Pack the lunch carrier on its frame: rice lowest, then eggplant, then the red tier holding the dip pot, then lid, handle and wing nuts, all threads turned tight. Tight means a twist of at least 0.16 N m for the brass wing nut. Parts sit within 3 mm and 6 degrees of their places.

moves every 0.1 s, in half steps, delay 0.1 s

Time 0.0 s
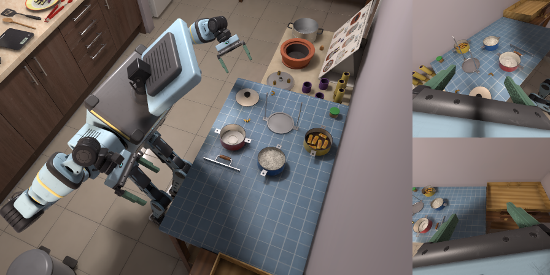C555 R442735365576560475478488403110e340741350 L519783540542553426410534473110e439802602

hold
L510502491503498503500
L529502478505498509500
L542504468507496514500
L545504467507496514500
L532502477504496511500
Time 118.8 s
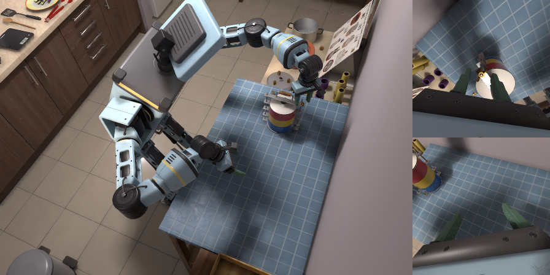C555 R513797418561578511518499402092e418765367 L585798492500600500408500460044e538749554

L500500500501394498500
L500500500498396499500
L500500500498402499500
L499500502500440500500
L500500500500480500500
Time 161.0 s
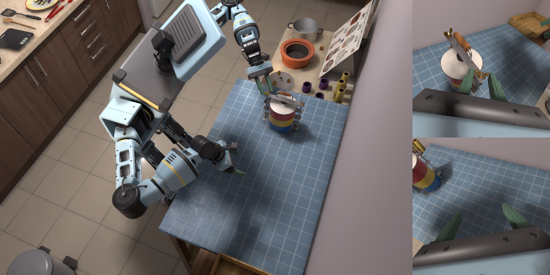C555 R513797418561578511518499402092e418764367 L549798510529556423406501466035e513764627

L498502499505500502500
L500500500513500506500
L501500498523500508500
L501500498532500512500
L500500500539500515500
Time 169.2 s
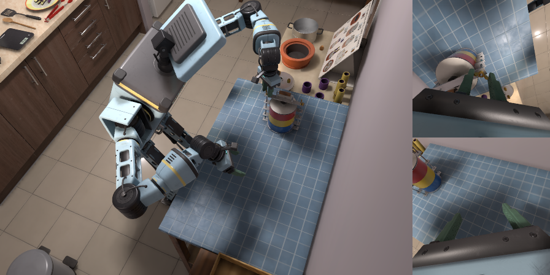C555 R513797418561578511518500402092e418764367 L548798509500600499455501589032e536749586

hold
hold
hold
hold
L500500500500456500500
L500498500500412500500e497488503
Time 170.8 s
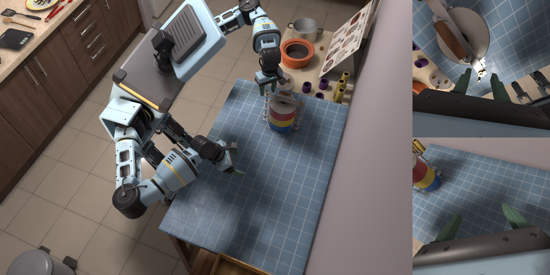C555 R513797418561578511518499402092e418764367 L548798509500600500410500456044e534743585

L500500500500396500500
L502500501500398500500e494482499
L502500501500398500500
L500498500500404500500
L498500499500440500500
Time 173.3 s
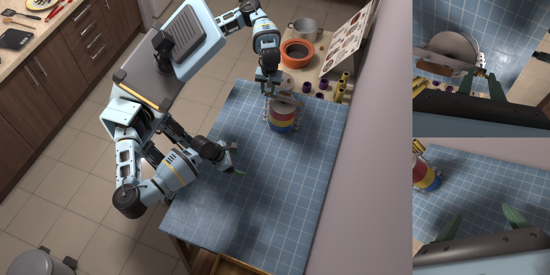C555 R513797418561578511518500402092e418764367 L548798509500600499409500542032e535746586

L500500500500604500500
L500500500500604500500
L500500500500598500512e503510499
L500500500500560500500
L500500500502522501500
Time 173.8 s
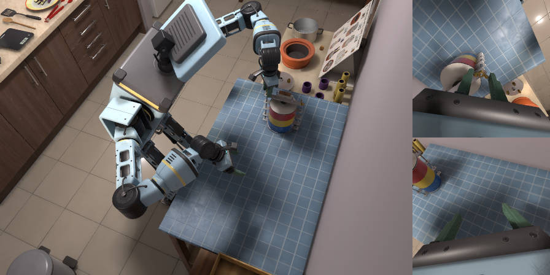C555 R513797418561578511518500402092e418764367 L548798509500600499484501599042e536749586

hold
L500500500500492500500
L500502500500454500500
L500500500500414500500e497490501
L500500500500396500500
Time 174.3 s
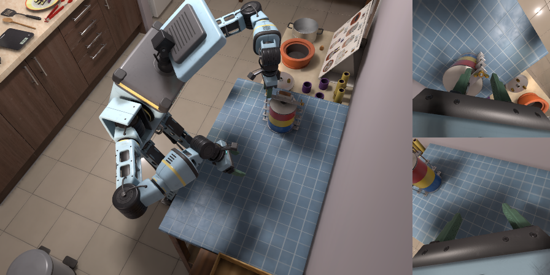C555 R513797418561578511518499402092e418764367 L548798510500600500479500598044e536749585

L500500500500394500500e496484500
L500500500500394500500
L500498500498394499500
L500500500500394500500
L500500500500394500500e496486498
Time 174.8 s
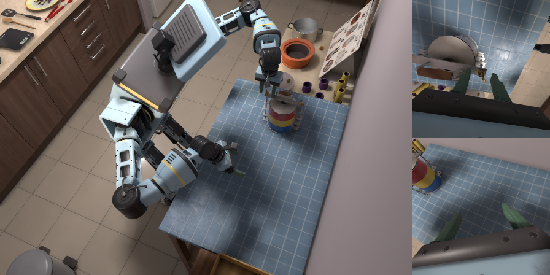C555 R513797418561578511518500402092e418764367 L548798509500600499406500534044e535746586

L500500500501394498500
L500500500500394500500
L500500500500394500500e495482496
L500498500500394500500
L500500500500394500500
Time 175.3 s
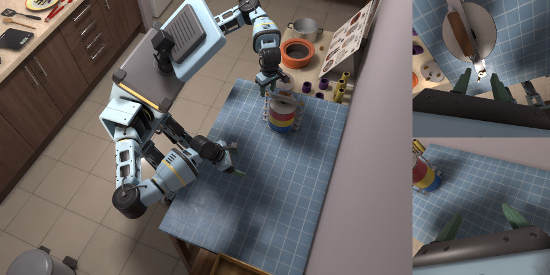C555 R513797418561578511518499402092e418764367 L549798509500600500422500438044e534742585

L499502502500394500500e495484498
L500500500500394500500
L500498500500402500500
L500500500500438500500
hold
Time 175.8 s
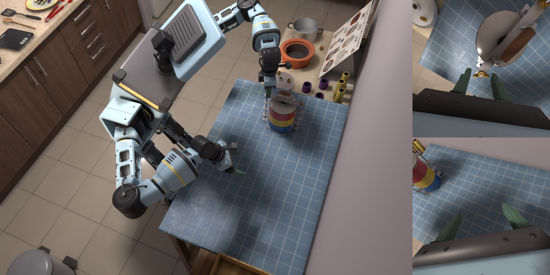C555 R513797418561578511518500402092e418764367 L548798509500600499509499400044e533738585

hold
L500500500500500500460
L500500500500500500460
L500500500500500500460
L500500500500500500490
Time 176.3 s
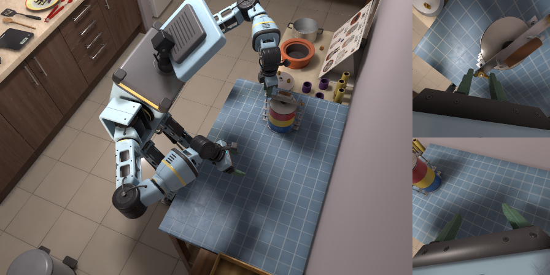C555 R513797418561578511518499402092e418764367 L548798509500600499519499402035e533738585

L500500500500508500490
L500500500500546500490
L500500500500586500500e503508497
L500500500500604500500
L500500500500606500500
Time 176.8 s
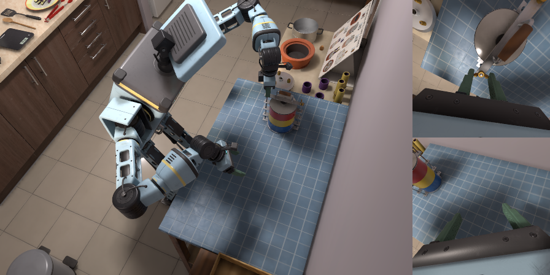C555 R513797418561578511518500402092e418764367 L548798509500600499485499401032e533739585

L500500500500606500500
L500500500500606500500e503510503
L500500500500606500500
L500500500500606500500
L500500500500606500500e503512503
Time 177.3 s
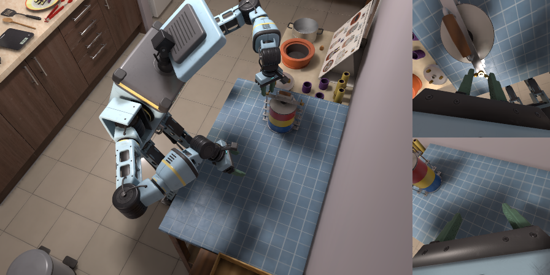C555 R513797418561578511518499402092e418764367 L548798509500600500408500461032e534743585

L500500500500608500500
L500500500500606500500
L500500500500606500500e502508501
L500500500500606500500
L500500500500608500500
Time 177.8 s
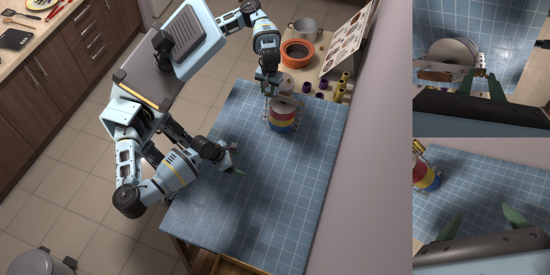C555 R513797418561578511518500402092e418764367 L548798509500600499418500558032e535747586

L500500500500606500500
L500500500500598500512e502508501
L500500500500562500500
hold
hold
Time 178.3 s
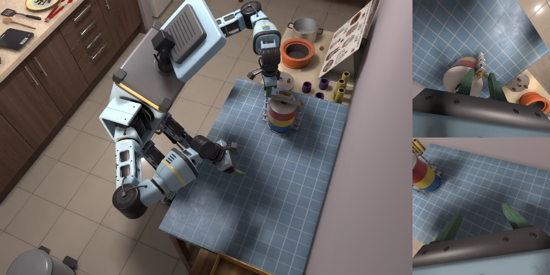C555 R513797418561578511518499402092e418764367 L548798510500600499490501599032e536749586

L500500500500500500500
hold
hold
hold
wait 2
L500500500500456500500
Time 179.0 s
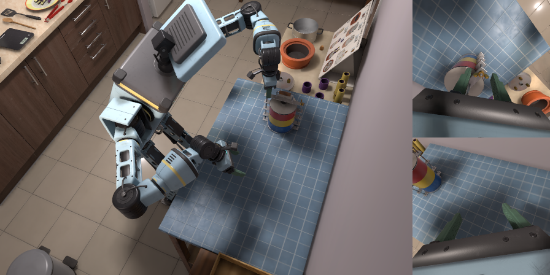C555 R513797418561578511518500402092e418764367 L548798510500600499493501600044e536750586

L500500500500410500500e497490501
L500500500500396500500
L500500500500396500500
L500500500500396500500e497486497
L500500500500396500500
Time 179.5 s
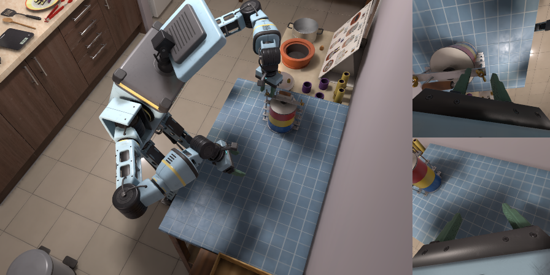C555 R513797418561578511518499402092e418764367 L548798510500600500428500570044e536748586

L500498500500396500500
L500500500500396500500e496486500
L500500500500394500500
L500500500500394500500
L500500500500396500500e495484502
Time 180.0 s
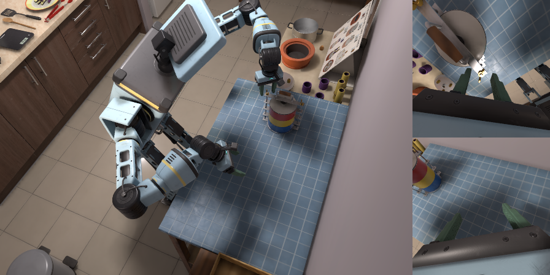C555 R513797418561578511518500402092e418764367 L548798510500600500406499467044e535744585

L500500500501396498500
L500500500501396498500
L500500500500396500500e495486502
L500500500500396500500
L500500500500402500500
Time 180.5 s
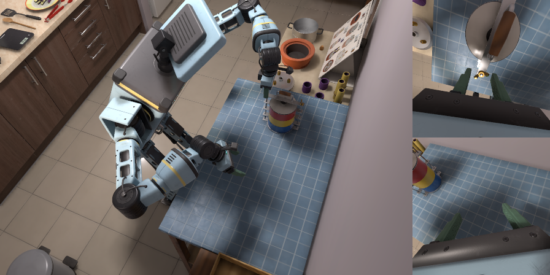C555 R513797418561578511518499402092e418764367 L548798510500600500477500403044e534740585

L500500500500440500500
L500500500500478500500
L500500500
L500500500500502500460
L500500500500502500460
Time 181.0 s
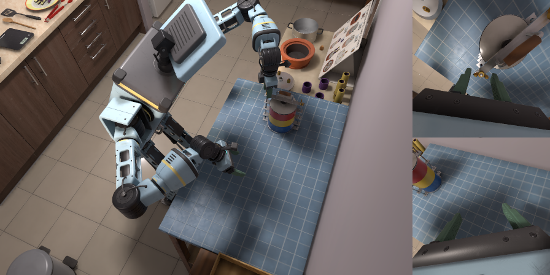C555 R513797418561578511518500402092e418764367 L548798509500600499515500401044e533739585

L500500500500500500462
hold
L500500500500508500500
L500500500500544500500e500500500
L500500500500584500500
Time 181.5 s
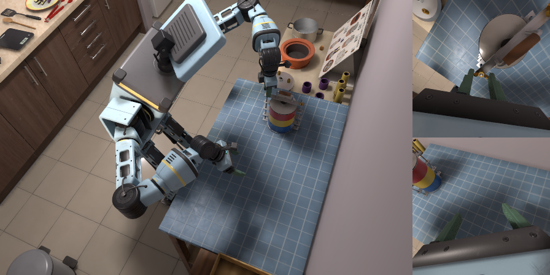C555 R513797418561578511518499402092e418764367 L548798509500600499507499400032e533739585

L500500500500602500500
L500500500500606500500e504512502
L500500500500604500500
L500500500500604500500
L500500500500604500500
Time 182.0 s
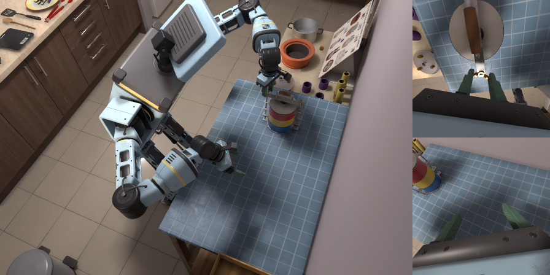C555 R513797418561578511518500402092e418764367 L548798509500600500428500430032e534742585

L500500500500606500500e503508499
L500500500500606500500
L500500500500604500500
L500500500500604500500
L500500500500604500500e503508499
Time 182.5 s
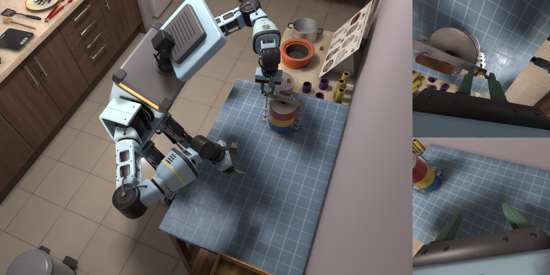C555 R513797418561578511518500402092e418764367 L548798509500600499403500523032e535746586

L500500500500606500500
L500500500500606500500
L500500500500604500500
L500500500500598500512e502504496
L500500500500560500500
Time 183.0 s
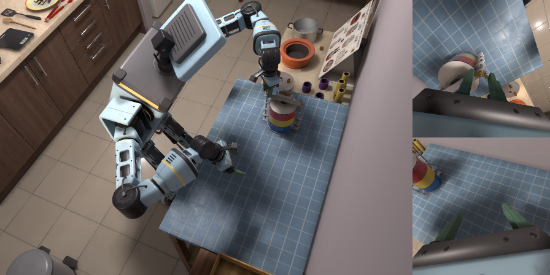C555 R513797418561578511518500402092e418764367 L548798510500600499476501597032e536749586

L500500500500520500500
hold
L500502500500492500500
L500502500500456500500
L500500500500416500500
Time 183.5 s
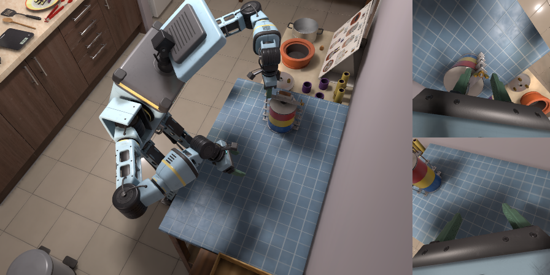C555 R513797418561578511518499402092e418764367 L548798510500600499486501599044e536749586

L500498500500398500500e497486497
L500500500500394500500
L500500500500394500500
L500500500500394500500e497486497
L500500500500394500500
